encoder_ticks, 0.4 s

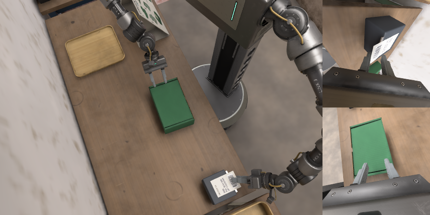R joints 70 35 -116 120 -16 -33 77, 407 -58 139, 25 59 -77, 92 -39 0, 47. L joints 52 71 -115 72 19 36 -5, 462 510 89, 52 -62 -59, 62 -21 76, 28. Torso joints 866. Base. Camera 726 422 1325, -19 -30 -94, -74 66 -6
2840,2444,729,3413,1866,1671,2923,47,2644,2851,734,2864,2267,2461,1992,28,866,0,0,2048

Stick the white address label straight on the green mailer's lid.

2841,2441,730,3408,1863,1674,2927,47,2658,2853,735,2869,2254,2461,1991,0,866,0,0,2048
